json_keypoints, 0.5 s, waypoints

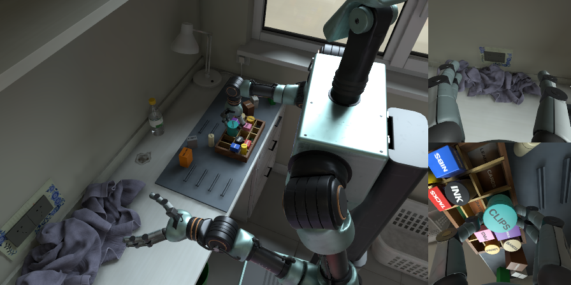R 416 -467 94, 1 -2 -100, 93 -38 1, 46, tips 0 -32 145, 12 32 147, -12 31 147. L 482 247 393, 98 0 -19, 0 -100 0, 126, tips 0 75 145, 12 -74 147, -12 -74 147. Base. Camera 143 615 1210, 22 -63 -74, -95 -31 -1
{"right": {"points": [415.3, -465.1, 213.6, 385.3, -454.8, 93.2, 446.6, -479.8, 94.0], "thumb": [0.0, -32.0, 145.4], "index": [11.5, 31.5, 146.6], "middle": [-11.5, 31.0, 146.5]}, "left": {"points": [364.1, 247.1, 416.3, 481.6, 173.7, 393.4, 482.0, 319.8, 393.1], "thumb": [0.0, 75.1, 145.4], "index": [11.5, -74.1, 146.5], "middle": [-11.5, -74.1, 146.5]}, "base": [0.0, 0.0, 0.000]}

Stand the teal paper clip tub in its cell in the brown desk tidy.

{"right": {"points": [415.4, -465.1, 182.8, 392.1, -457.5, 62.6, 439.3, -476.7, 63.0], "thumb": [0.0, -21.3, 142.8], "index": [11.5, 21.9, 144.6], "middle": [-11.5, 22.5, 145.1]}, "left": {"points": [363.8, 247.0, 416.3, 481.4, 173.6, 393.5, 481.8, 319.7, 393.0]}, "base": [0.0, -0.1, 0.000]}
